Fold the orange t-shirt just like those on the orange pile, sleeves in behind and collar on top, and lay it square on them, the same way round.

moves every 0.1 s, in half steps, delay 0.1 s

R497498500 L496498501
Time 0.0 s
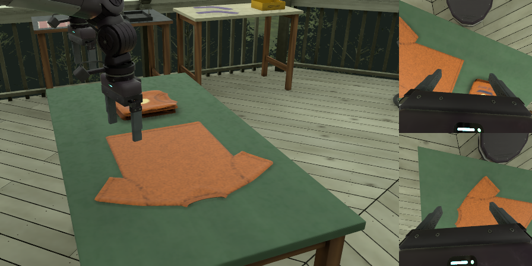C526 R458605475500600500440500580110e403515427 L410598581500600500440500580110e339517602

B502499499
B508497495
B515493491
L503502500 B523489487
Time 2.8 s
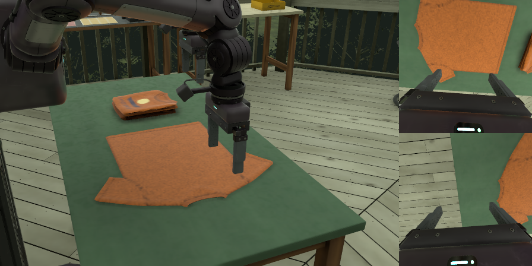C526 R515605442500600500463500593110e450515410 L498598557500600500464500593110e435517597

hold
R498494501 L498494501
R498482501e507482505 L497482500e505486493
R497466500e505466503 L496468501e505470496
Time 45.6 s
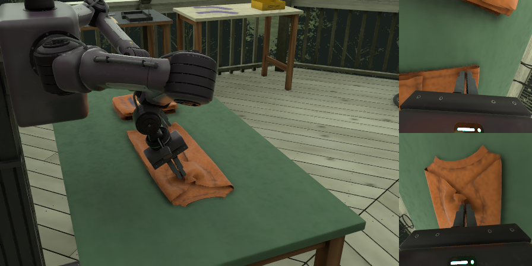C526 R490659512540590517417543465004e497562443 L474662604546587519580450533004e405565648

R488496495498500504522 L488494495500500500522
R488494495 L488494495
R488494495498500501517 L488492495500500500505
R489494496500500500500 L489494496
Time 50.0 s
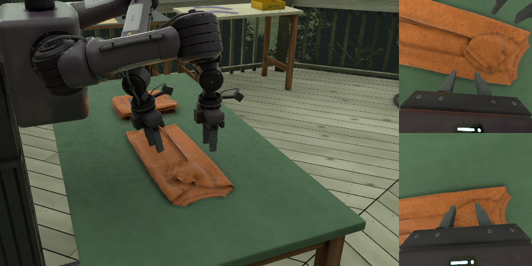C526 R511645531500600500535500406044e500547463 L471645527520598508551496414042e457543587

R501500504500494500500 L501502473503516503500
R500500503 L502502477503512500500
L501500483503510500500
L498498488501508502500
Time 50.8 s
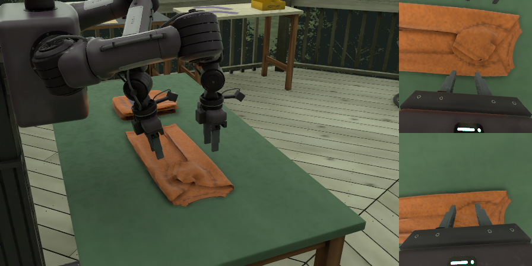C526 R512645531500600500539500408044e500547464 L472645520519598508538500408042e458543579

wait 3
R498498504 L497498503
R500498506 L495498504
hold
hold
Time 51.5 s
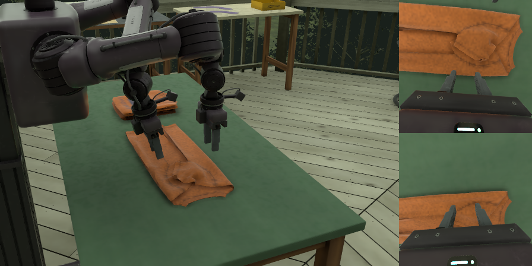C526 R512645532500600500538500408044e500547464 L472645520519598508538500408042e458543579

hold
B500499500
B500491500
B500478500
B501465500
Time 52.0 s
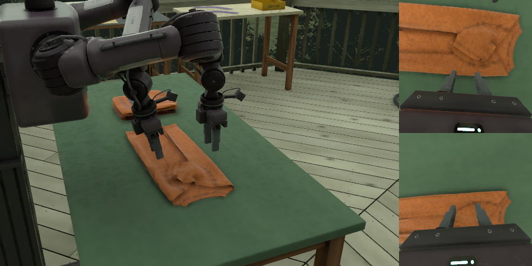C526 R512645531500600500538500408044e500547463 L472645519519598508538500408042e458543578

L502500490 B501456500
B500453500
B500455500
B500462501
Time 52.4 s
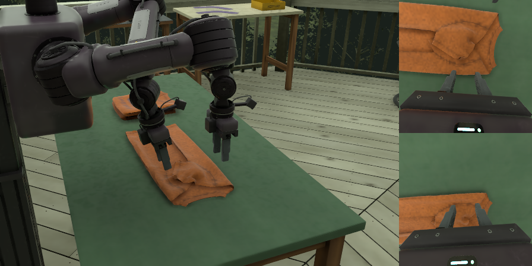C526 R519645514500600501538500408044e507547447 L480645502519598508538500408042e465543561

B500474501
B500488500
hold
hold
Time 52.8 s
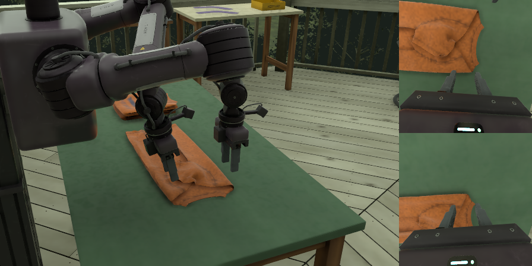C526 R524645502500600501539501408044e512547436 L484645491519598508538500408042e469543551

hold
hold
hold
hold
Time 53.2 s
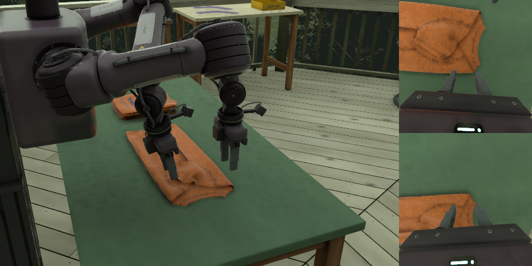C526 R523645503500600500539500408044e511547436 L484645492519598508538500408042e469543550

hold
hold
hold
Le505520509
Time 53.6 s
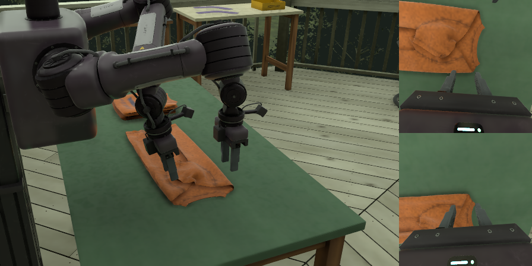C526 R523645503500600500539500408044e511547436 L484645491519598508538500408042e469543551

Le509538514
Le508538512
R497502500 L498502501e505530506
R497506500 L499506498e504524502
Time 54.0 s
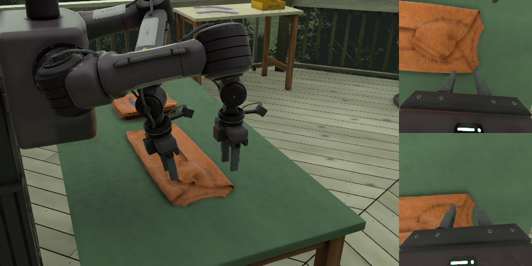C526 R524645503500600500539500408044e511547436 L484645491519598508538500408042e471549553

R496514501503500500500 L499514498503500500500e505522496
R497522503 L500522497
R496528501503500503500 L502528496503500500500
R497530503504500502500 L500530497504500502500
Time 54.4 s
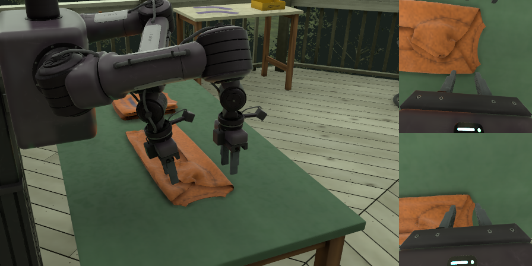C526 R523649503500600502539502408044e512549435 L484648491519598510538502408042e472554551

R497532503504500502500 L500532497504500502500
R496534501504500502500 L502534496504500502500
R496534501 L502534496
R497534503504500502500 L502532496503500500500
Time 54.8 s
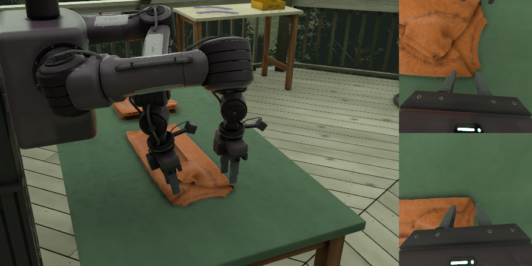C526 R523656503498600504539505408044e513553435 L485656490517598513538505408042e472558547

R497530503504500502500 L500528497503500500500
R496524501 L500524497503500500500
R496516501503500500500 L500516497503500500500
R497510503 L499510498e500518494
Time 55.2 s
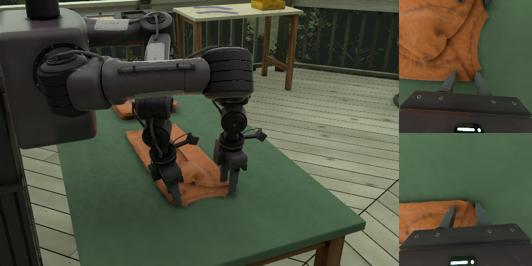C526 R523663503497600507538507408044e513557435 L486663489516597515538508408042e473562543

L497506500
hold
hold
R497502503500500500494 L498502504500500500496
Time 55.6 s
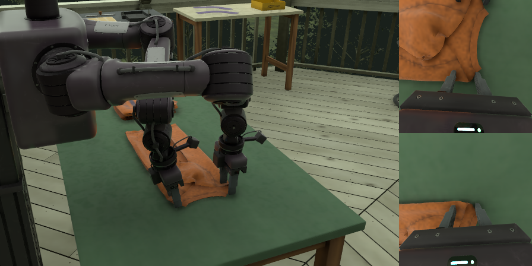C526 R523664504497600508538508408044e513558435 L486664488516597516538508408043e473564543

R495502504 L497502505500500500490
R495502504 L497500505500500500490
R495502504500500500490 L496500508
R494502505 L495500507
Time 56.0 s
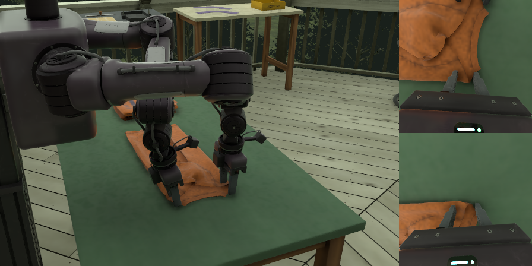C526 R523664504497600508538508408041e513558435 L486664489516597516538508408033e473564543

R495502504500500500492 L497502505500500500495
R495502504 L497502505
R495502504500502500497 L497500505500500500490
L495500507500500500490
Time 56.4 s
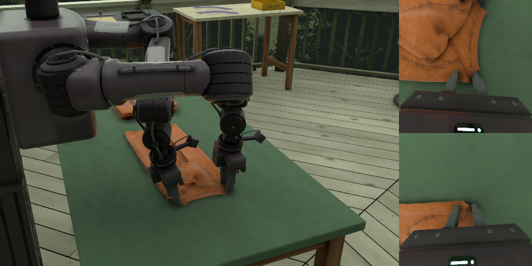C526 R522664505497600509538509408024e513558435 L485664490516597516538508408033e473564544

R495502504497500500497
L495502504500500500497
R495502504500500500496 L497502505500500500493
R495502504500500500500 L497502505
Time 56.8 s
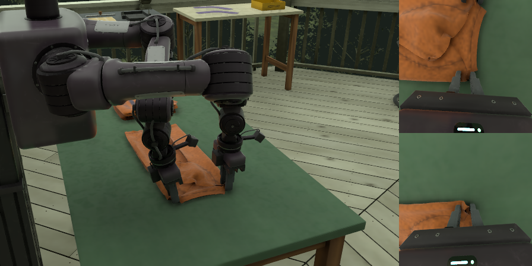C526 R522664506497600508538509408018e513559436 L485664491516597516538509408017e473564544

R496502501500500500496 L495502504500500500497
R495502504
R495502504498500501496 L497502505498500501496
R495502504
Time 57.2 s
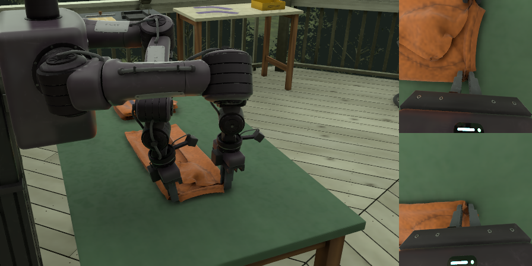C526 R522664507497600509538509408011e513559437 L485664491516597516538509408011e473563545

R495502504499500498497 L495502507500498500497
hold
R497502503500500500497 L495502507500500500497
L495502507
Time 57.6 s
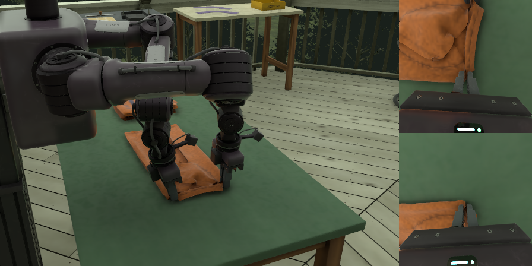C526 R521664507497600509538509408005e513559437 L485664492516597516538509408005e473563546

R497502505 L495502507
L495502507
R495502504
R497502503 L495500504500500500490
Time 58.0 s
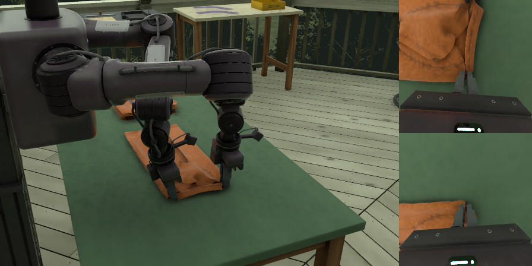C526 R521664508497600509538509408005e513559438 L484664493516597516538508408005e473563547

hold
L497502503
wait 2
R498496504 L495496504
R497488505 L495490504e499480498
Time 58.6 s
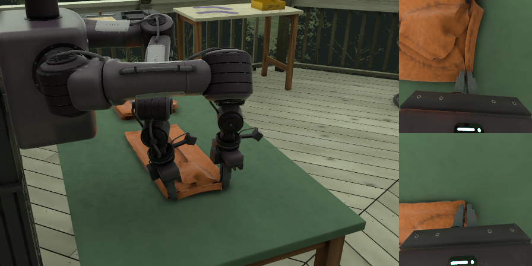C526 R521664508497600509538509408005e513559438 L484664493516597516538509408005e473563547

R498482507e499486508 L495482504e498470501
R497474505499500498500e499480508 L494476505e498472507
R495466507 L492468506497500500500e497470515
R492462509496500498500 L494462508496500498500e494460515
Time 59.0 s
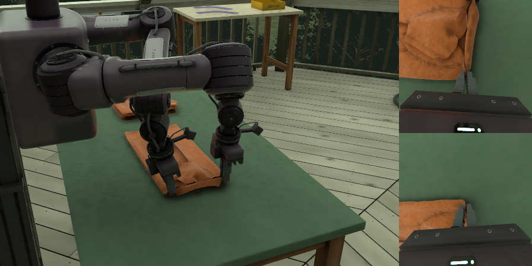C526 R521659509497600508538509408005e513556439 L483660494516598515538508408005e472558547

R493454514493500498500 L493454511496500498500e491450518
R492450515 L492450515496500498500e489452525
R491448518496500498500 L490448519496500498500e485444529
R490448522496500498500 L490448519496500498500e482442531
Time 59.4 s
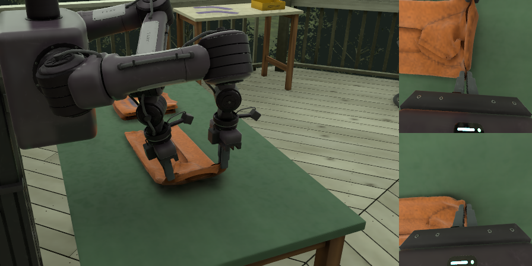C526 R520649512498600505538505408005e513551441 L482649497518598512538505408005e471548551

R488448523493500498500 L490450522493500498500e477444535
R487452524492500496500 L488452526493500498500e474446543
R488456526490500495500e486466546 L486456527492500496500e473458549
R488460526492500496500e480456548 L488460526492500496500
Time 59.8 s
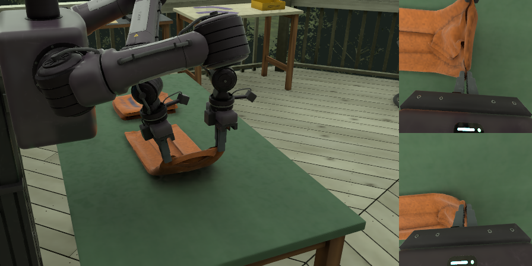C526 R517639517500600500538500407005e511545447 L480638502519598508538500408005e466535558

R489466525493500498500 L487466524493500498500
R490470522495500497500e483474538 L488472523494500500500
R489478517495500497500e482474534 L491480518496500498500
R493484514496500498500e485480529 L492484512496500498500
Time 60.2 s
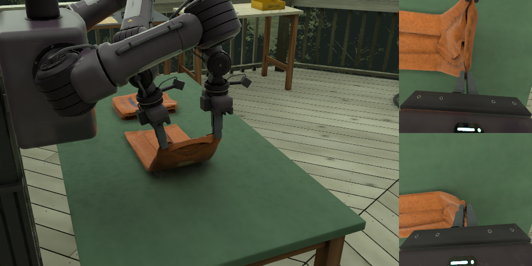C526 R515631523503600494538494408005e506535457 L478631507521598502538494408005e459530571

R495490507 L494488508
R495494504 L498494504
R498496501 L498498501
hold
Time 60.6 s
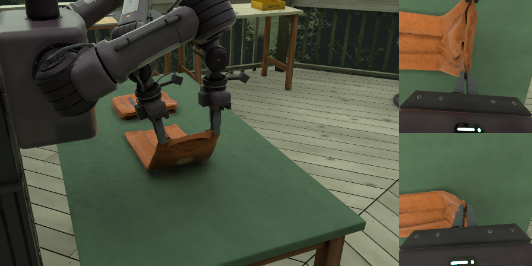C526 R515630524503600494538493408005e505534459 L477630509522598501538493408005e458529573

hold
R497498500
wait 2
L497500497
R497500497
hold
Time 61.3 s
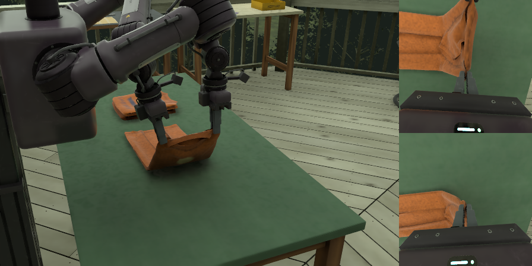C526 R515630524503600494538493408005e505534459 L477630509522598501538493408005e458529573

hold
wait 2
B500503500
B500511500
B500523500
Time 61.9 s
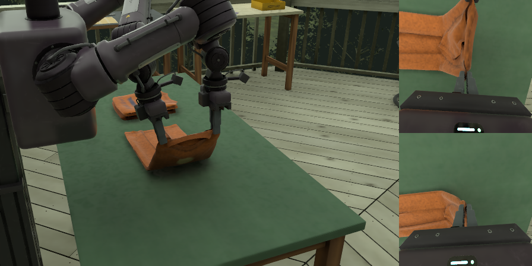C526 R514630524503600494538493408005e505534459 L477630509521598502538493408005e458529573

R495498507 B499534500
B499544500
L494498505 B499552500
B499557500
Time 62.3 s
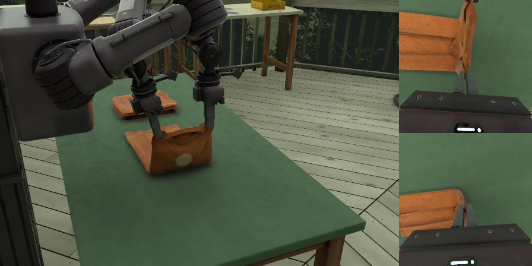C526 R509630537502600494538493408005e499534473 L472630521521598502538493408005e453529586

B499559500
B499560500
B499558499
B500553500
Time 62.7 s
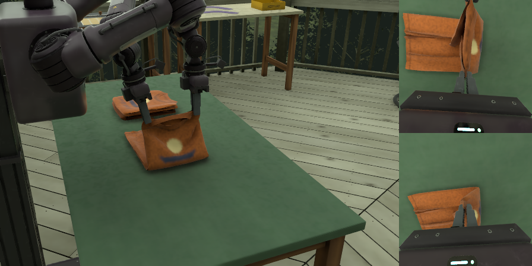C526 R499630561503600494538493408005e489534496 L462630546522598501538493408005e443529610

B500546500
B499537500
B499527500
B500516500
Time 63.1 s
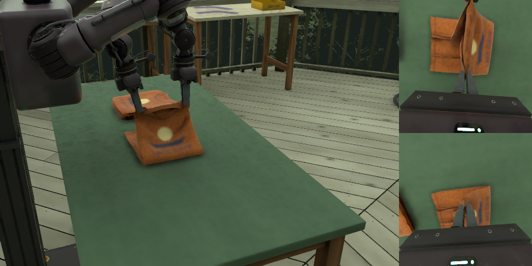C526 R491630582503600493538493408005e481534518 L453630567522598501538493408005e434529631

hold
hold
hold
hold
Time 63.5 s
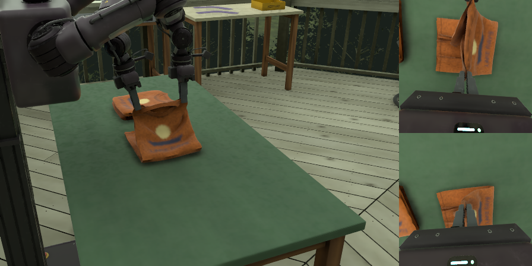C526 R490630584503600494538493408005e480534519 L453630568522598501538493408005e434529632

hold
hold
hold
hold
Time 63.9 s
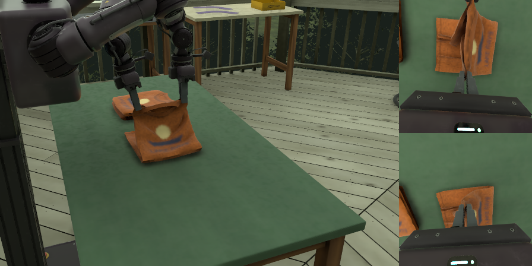C526 R490630584503600494538493408005e480534519 L453630569522598501538493408005e434529633

R497504503499500498500 L496504501499500498500
R494512508496500498500 L492510506496500498500
R489520515493498498500 L487520516493500498500
R487526522492498496500 L487526522492498496500
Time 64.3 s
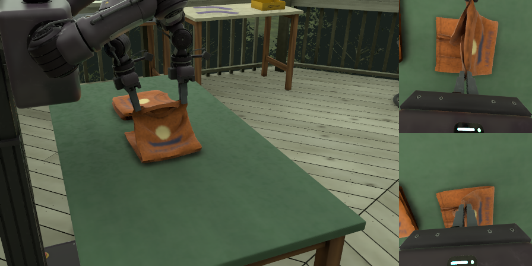C526 R489632585503600492538491408005e479535523 L452632569522597500538491408005e433531636

R487532524490500495500 L487532524490500495500
R487536524490500495500 L487538524490500495500
R485542526490500495500 L487542524489500496500
R485542523490500495500 L485542523489500496500
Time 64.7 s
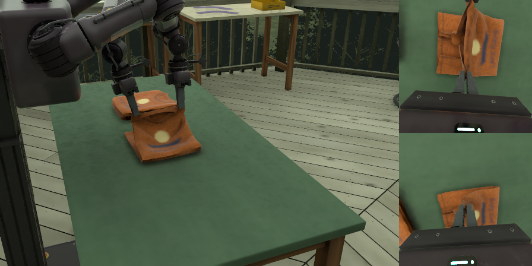C526 R487639591506599485538483409005e476540536 L449640575525596493538483409005e431538645

R488544520490500495500 L485542523489500496500
R489542517490500495500 L487542519490500495500
R489540515490500495500 L489540515492500496500e481534537
R490538513493500495500 L490538513492500496500e480532532
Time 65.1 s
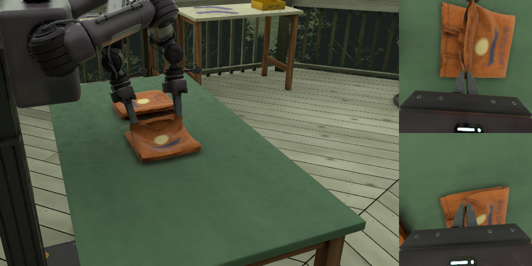C526 R484648595509597478537476410005e473546545 L447648580528595486537476410005e428545653

R492534509495500497500 L492534509493500498500
R494528505496500498500 L494528505495500497500
R495522504496500498500 L494522502496500498500
R496518501 L496518501496500498500
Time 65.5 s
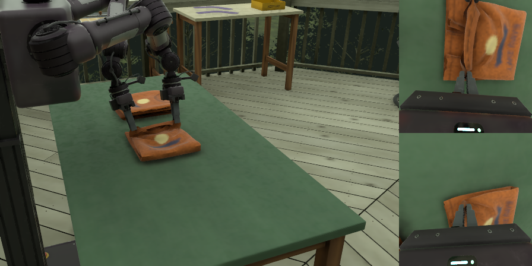C526 R483656598511596473536471412005e468553552 L446656582530594482537471412004e425551659

R497512500499498498500 L497512500
R499506498 L496506498
R497502497
hold
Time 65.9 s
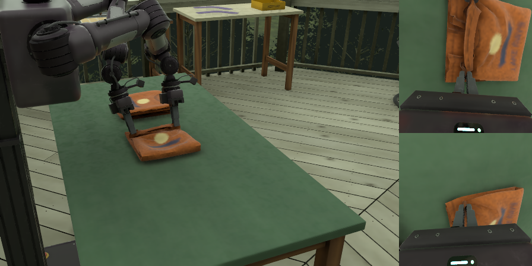C526 R482659599512595471537469412005e467555554 L445659583531593480536469412005e424554661

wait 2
L499500498
hold
R500500494
hold
R502498496
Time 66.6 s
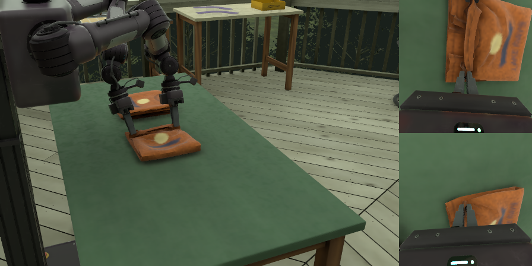C526 R482659598512595472537469412005e467555554 L445659583531593480536469412005e423554661

R500498497
hold
hold
hold
R497498503500500500511e497512505 L497498500500500500511
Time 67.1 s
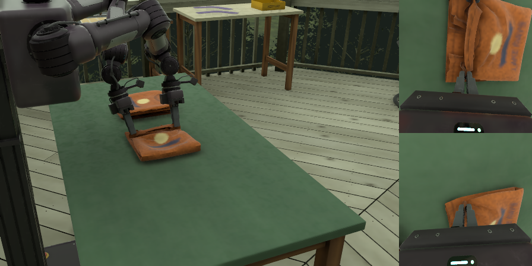C526 R483659598512595472537469412005e467555554 L445659583531593480536469412005e423554661

R495498507500502500523e495518507 L494498505500500500523e484508516
R494496508e495512507 L493498511501500502500e481508518
R493496511503500500527 L493498511504500502527
R494498508504498502500 L494498508504500502500
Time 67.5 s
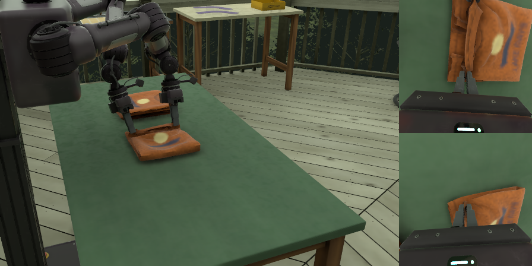C526 R482659600511595472536469412010e466557555 L444659585530593481537470412012e421555663

R495500504505500503500 L497498505504500502500
R495500507507500502500 L495500507507500502500
R493502514510500502500 L493502511508500504500
R489502517511500504500 L491502518511500504500
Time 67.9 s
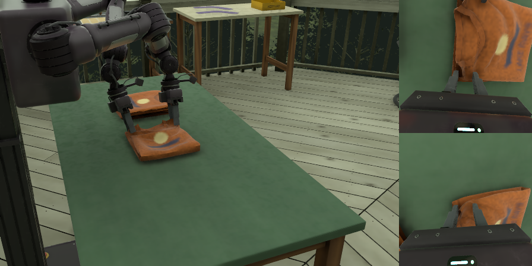C526 R481659603510597477537475410032e468557554 L443659588528595485537475411032e422554662

R488502520512500505500 L488502523512500505500
R489502525512500505500 L487502524512500505500
R488500526512500505500 L488502526512500505500
R485498526511500504500 L488500526511500504500
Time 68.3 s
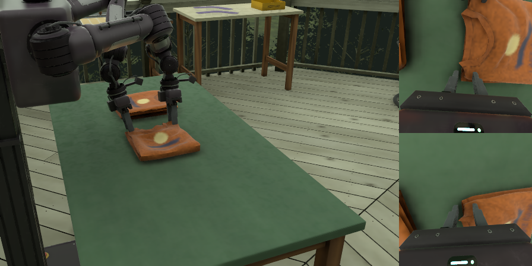C526 R479660608506599485538484409032e469558552 L441660593525596493538483409032e423552661

R487494522508500504504 L488494523511500504504e495500504
R490486519507500502500 L490486519508500504500e489496509
R493478514506500500510 L493478514504500502510e485486510
R497470503 L497470503e485478510
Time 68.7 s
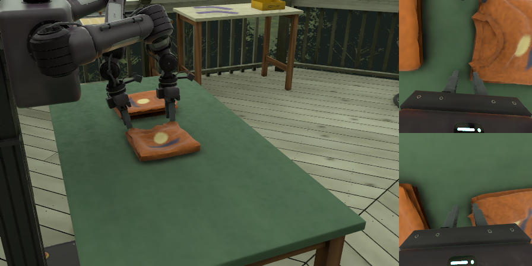C526 R476658613504599491538490408032e469558552 L439658598523597499538490408032e422551661

R501466492497500500510 L501468492499500498516e488478505
R506468479 L507468481496500498500
R508472472496500498500 L508472472496500498500
R510480471496500498500 L510480471496500498500
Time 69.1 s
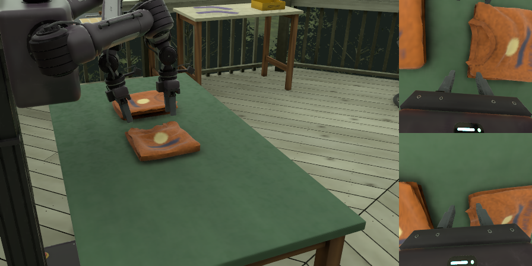C526 R477651611504599490538489408048e470554551 L439651596524597497538488408048e420547662

R509488477496500498500 L508490475
R506494485 L504494486
R499498493499500498503 L500498494499500498503
R497498497500500500500
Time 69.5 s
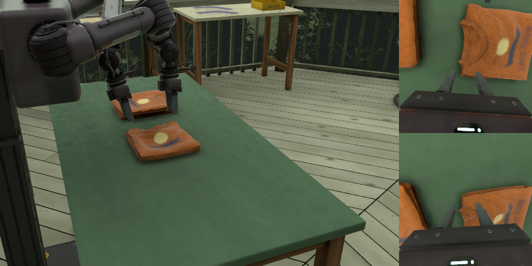C526 R479649607505599487538486409048e471551548 L441649592524597496538486408048e423545659

L496500498500500500500
L497498497
R500500497500500500503
hold
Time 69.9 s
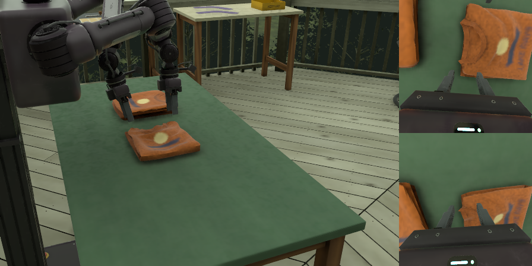C526 R479649608505599487538486409051e471551548 L441649592525597495538486409051e422545660

hold
L499500498
R497498497
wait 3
L500498497
L502498496
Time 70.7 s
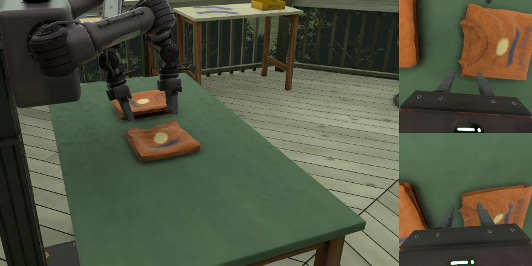C526 R479649608505599487538486409051e471551548 L441649592525597495538486409051e422546660

hold
hold
hold
R497502497 L499502496
R499506496 L499506496
